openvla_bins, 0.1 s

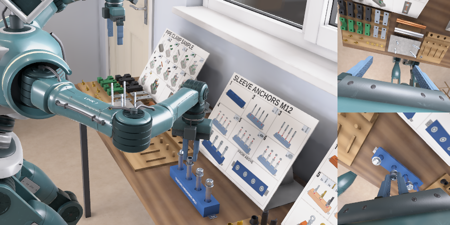R 64 130 1318, -4 91 42, 97 13 -19, 18. L -205 -287 1682, -3 91 42, 40 40 -82, 110. Base. Camera 1547, 4 -91 -42

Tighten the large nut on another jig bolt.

128 128 128 128 128 128 0 128 128 128 128 128 128 255 128 128 128
